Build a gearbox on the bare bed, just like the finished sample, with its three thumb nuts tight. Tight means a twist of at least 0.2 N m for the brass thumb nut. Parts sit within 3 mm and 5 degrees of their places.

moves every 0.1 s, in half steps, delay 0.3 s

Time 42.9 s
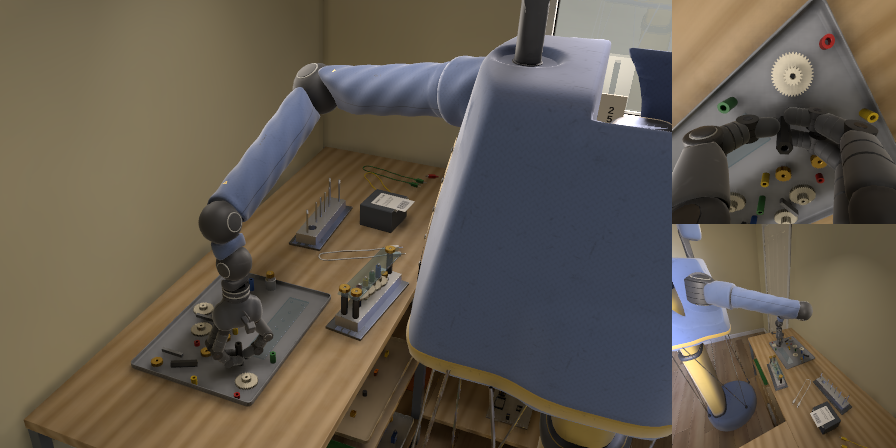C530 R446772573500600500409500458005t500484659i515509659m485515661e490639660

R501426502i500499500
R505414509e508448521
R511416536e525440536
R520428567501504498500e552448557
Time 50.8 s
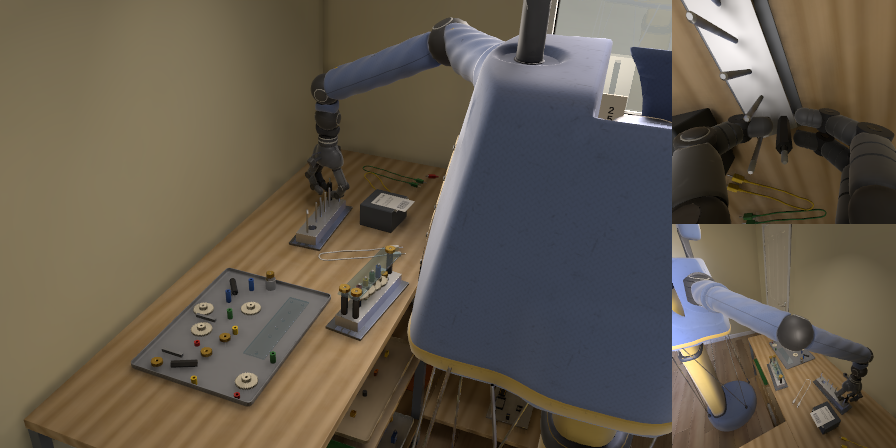C530 R495763760501600502430499571025t500476659i515522660m485523660e573623702

hold
Rt500501500
R501484498
R501462498
R501438496
R503418495
R500418492
R496436487
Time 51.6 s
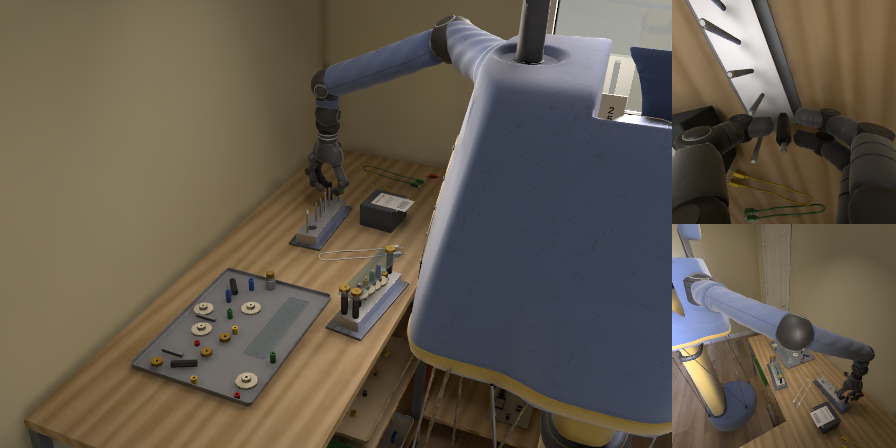C530 R495756760501600503430499571024t500476659i515523660m485523660e576620702

R487460464499496498500m500499500e494484500
R472474433499490498500
R458484402498480499500
R452492381498470499500
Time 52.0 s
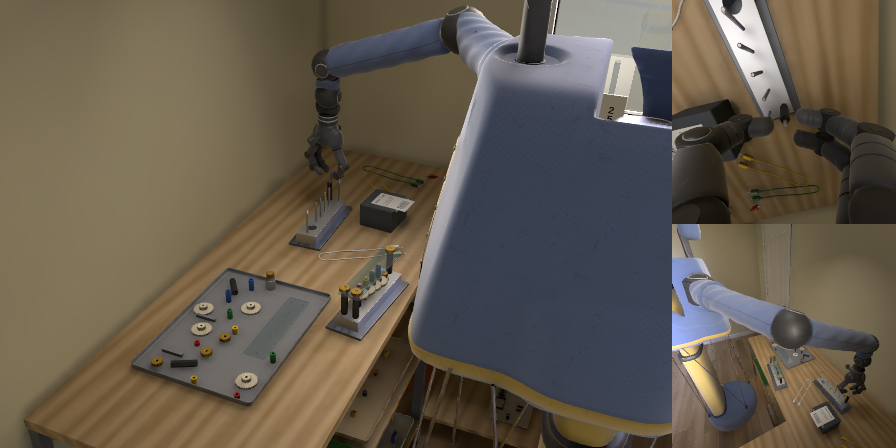C530 R494744756501600503429498570024t500476659i515523660m485523660e580615703

R449498369496462499500e474496497
R448500365496456499500
R446500366496452499500
R448504365496448499500e451504496
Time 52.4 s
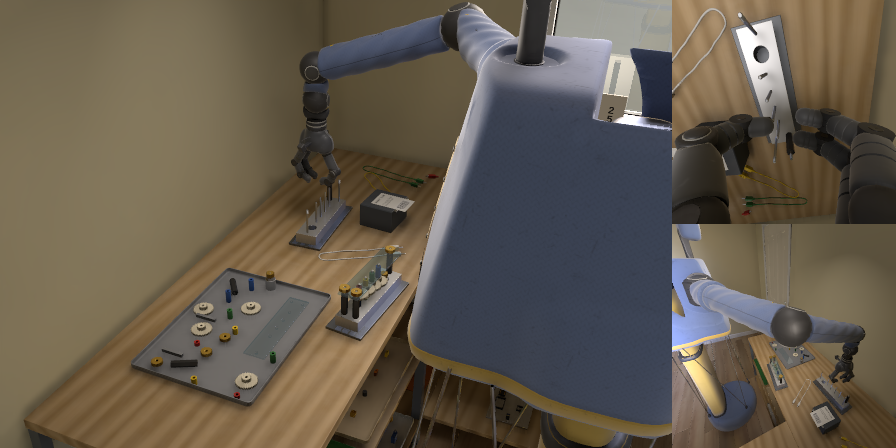C530 R484742733501600502416500555023t500476659i515523660m485522660e579613703

R446504368494446500500e446502495
R446502368494444500500e439502491
R446500366494442502500e437504492
R444498366494440502500e429500486
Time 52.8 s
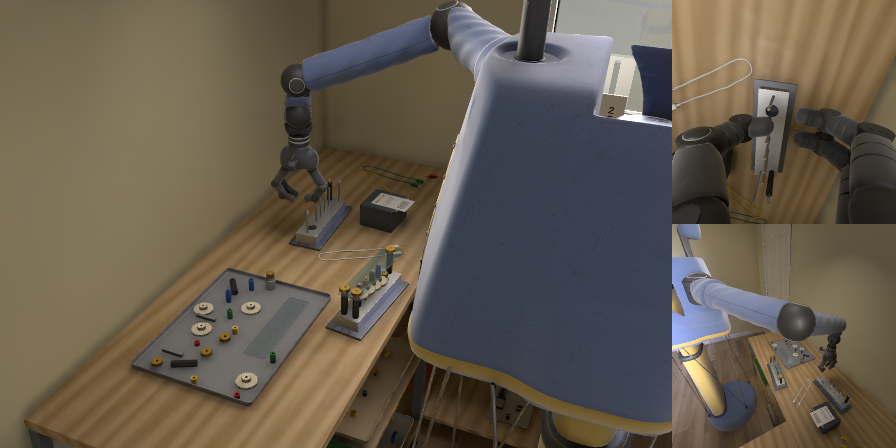C530 R472743706501600500402501520023t500476659i515523660m485522660e570612702

R448506367494440502500e425506485
R444498368495440504500
R448506367494438502500
R446500366495438504500e413506474
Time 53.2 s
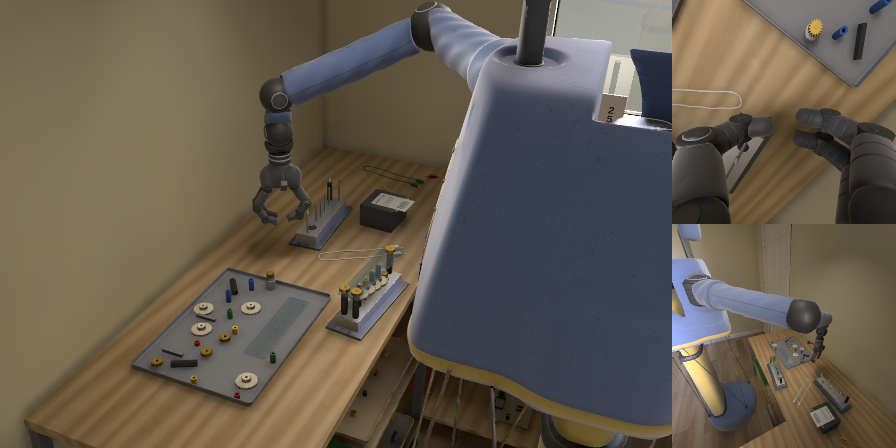C530 R460744678501600497403500477023t500476659i515523660m485522660e556612700

R446502366495438504500e409502468
R446502368495440504500e406504463
R448502367495442504500e409508460
R448502367495442506500e405508455
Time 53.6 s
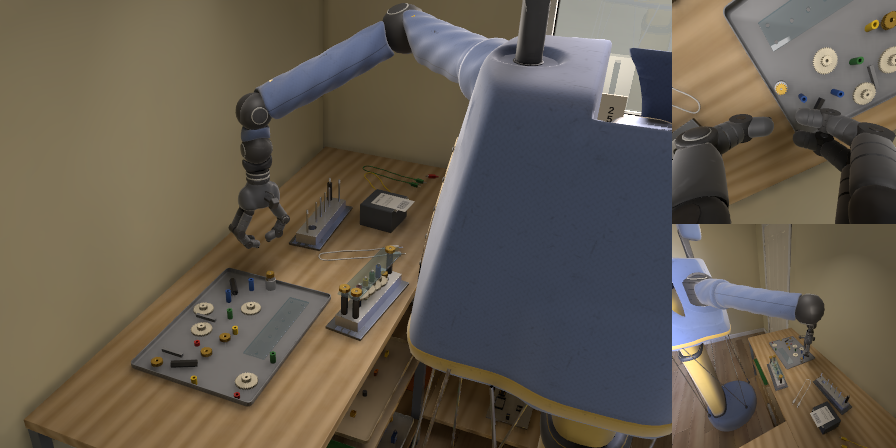C530 R449745651501600494423497437023t500476659i515523660m485522660e538613694

R446502368495444506500e408506450
R446500368495446506500e409508446
R446502368495450506500e405510439
R448506367497452505500e407514434
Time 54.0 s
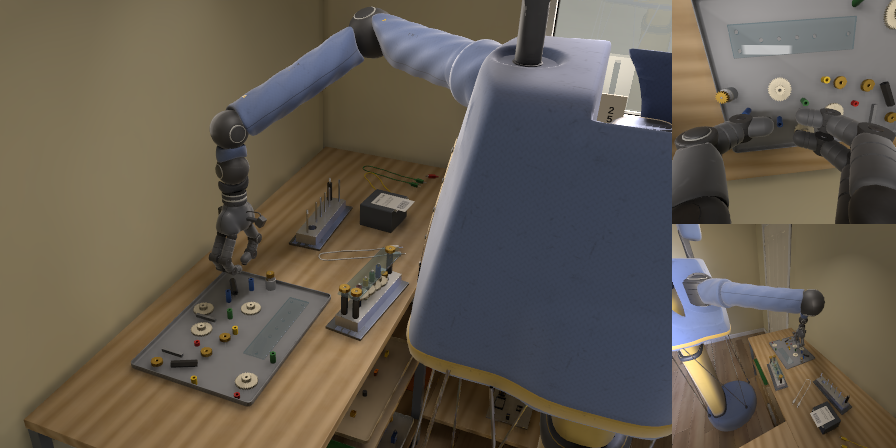C530 R437746623501600492456493410023t500476659i515523660m485522660e517613684

R446504368497456505500e407512425
R446512368497460505500e410516420
R451526377497468505500e421522423
R460546395497480503500e433540428
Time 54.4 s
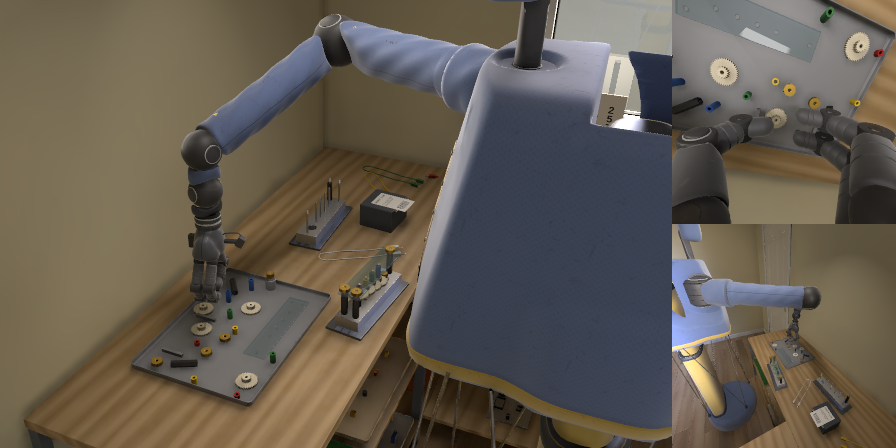C530 R426748596502599490490490401023t500476659i515523660m485522660e496615670

R472556427499492502500e451546441
R486572458e474556462
R495572485e489554478
R501558498e499544490
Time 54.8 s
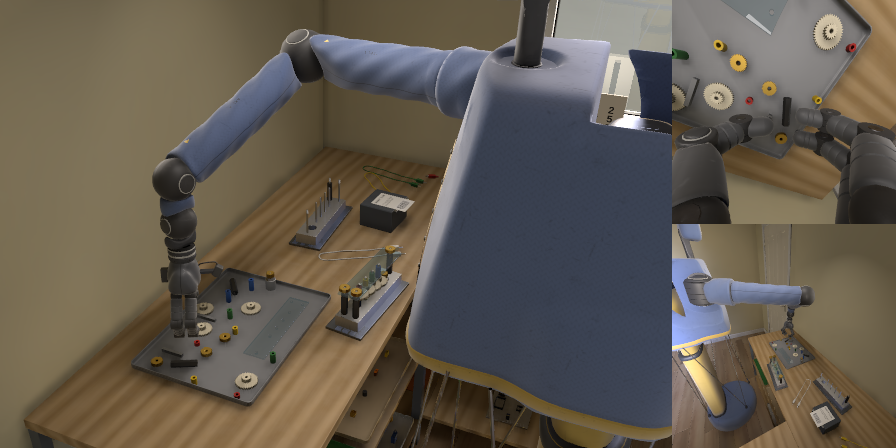C530 R416757574502599489507488401023t500476659i515523660m485522660e481621654

R502536499e503528497
R502516499e502512499
Re502506501
R501500498
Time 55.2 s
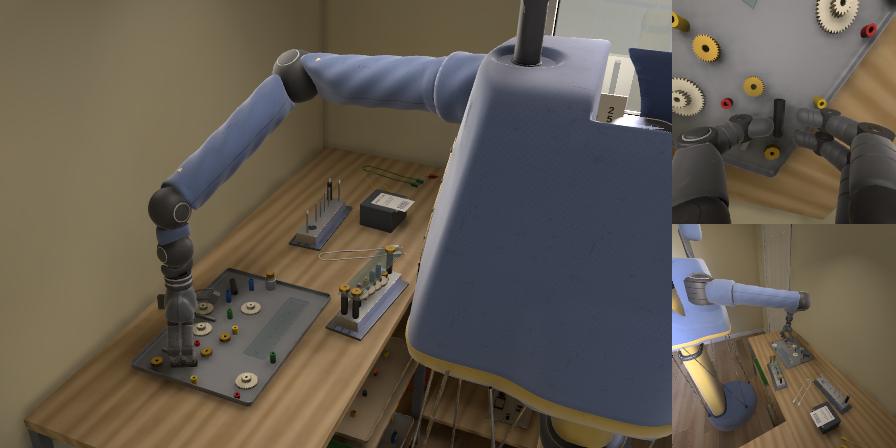C530 R416769572502599488507488401023t500476659i515523660m485522660e479630650

hold
hold
hold
hold
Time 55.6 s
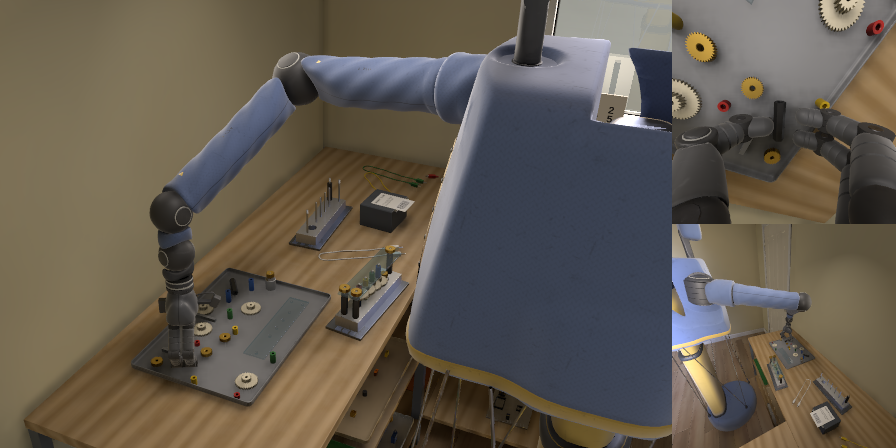C530 R416770572501599488507488401023t500476659i515523660m485522660e479630650

hold
hold
R500498500
hold
R502498499
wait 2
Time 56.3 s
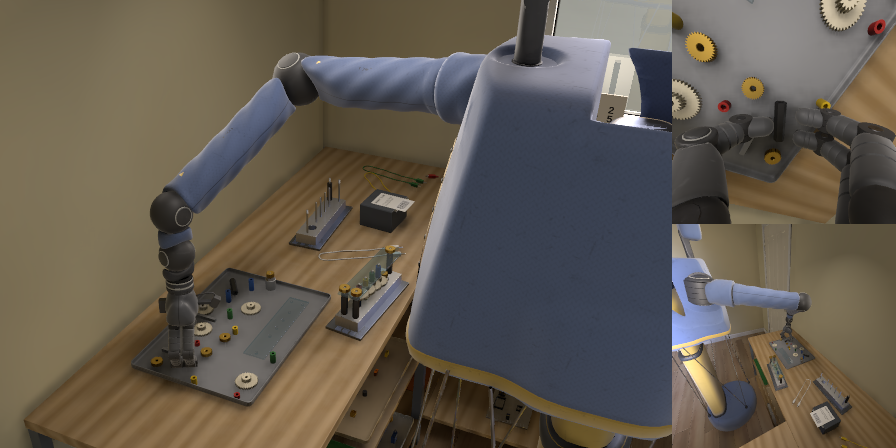C530 R416770572501599488507488401023t500476659i515523660m485522660e479630650

R498506499
R496514499
R498518499
R499514498
R502512499
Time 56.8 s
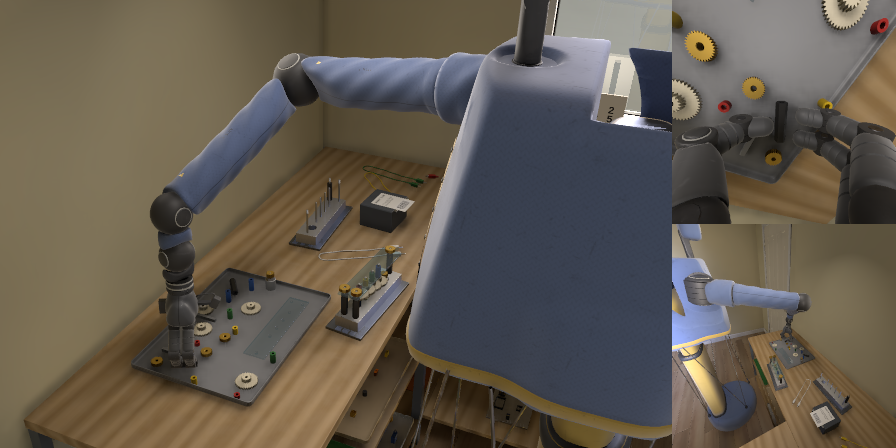C530 R415772573501599488507488401023t500476659i515523660m485522660e479632650

R502510499
R501508498
hold
hold
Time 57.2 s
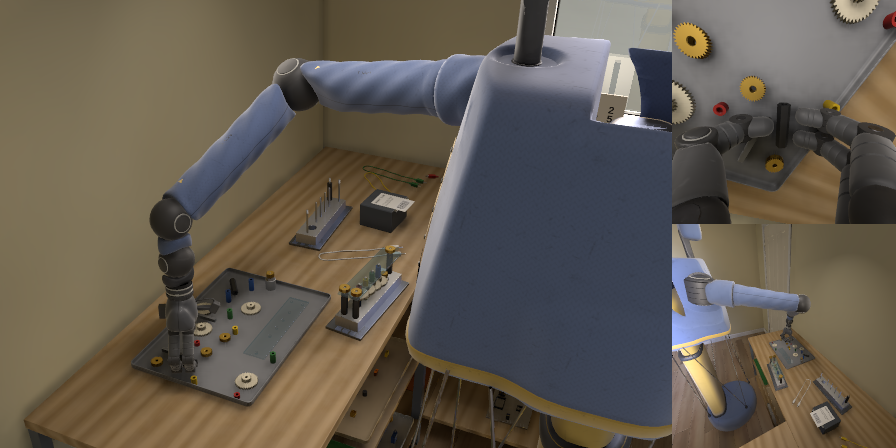C530 R415775573501599488507488401023t500476659i515523660m485522660e479634649

hold
R503498497t500505500i500495500m500495500
R503498495
Ri500495500m500495500
Rt500503500i500495500m500495500
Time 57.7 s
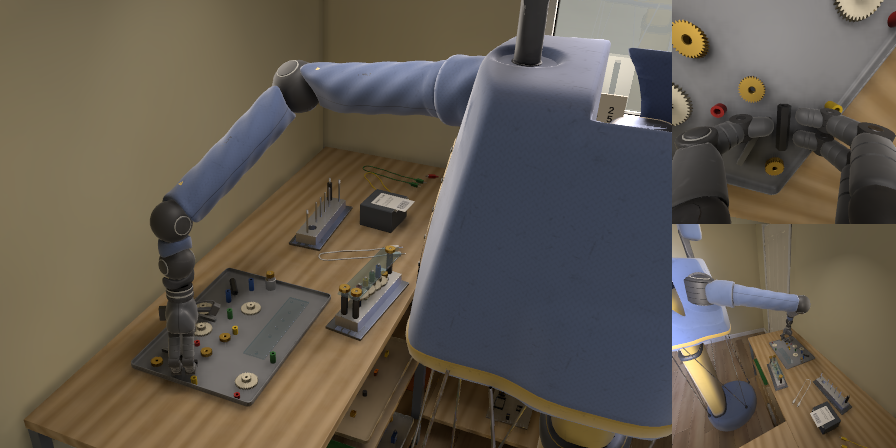C530 R415776573501599488507488401023t500476659i515523660m485522660e479634649

Rt500503500i500495500m500495500
Rt500503500i500495500m500495500
Rt500499500i500495500m500499500
Rt500501498i500499499m500499499
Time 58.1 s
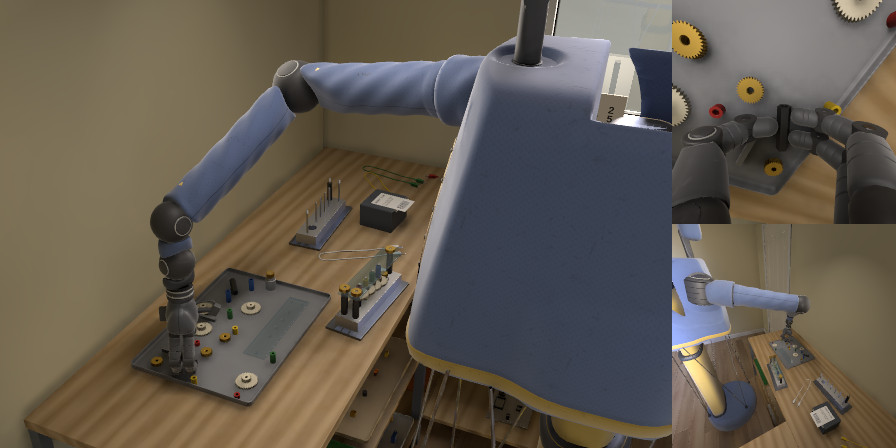C530 R415776572501599488507488401012t500482659i515516660m485516660e479634649

Rt500503497m500498498
Rt500505498i500499499m500497499
Rt500504499
hold
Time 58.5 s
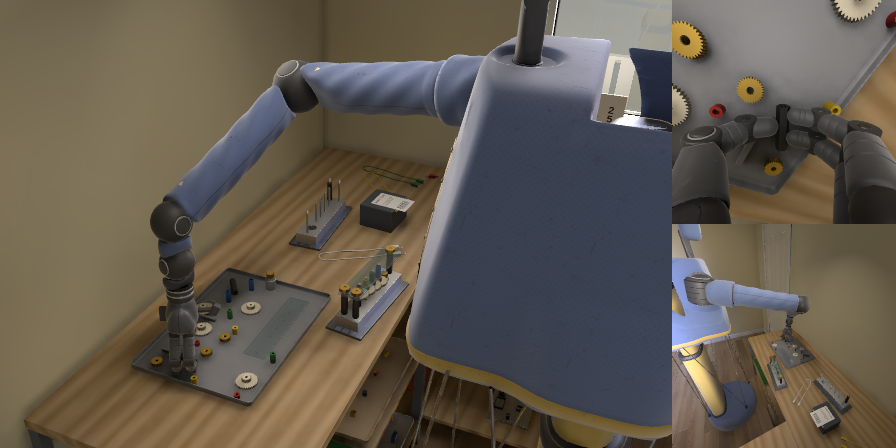C530 R415776572501599488507488401009t500482658i515514660m485514660e479634649

Rt500502499i500497499
hold
hold
R501478498
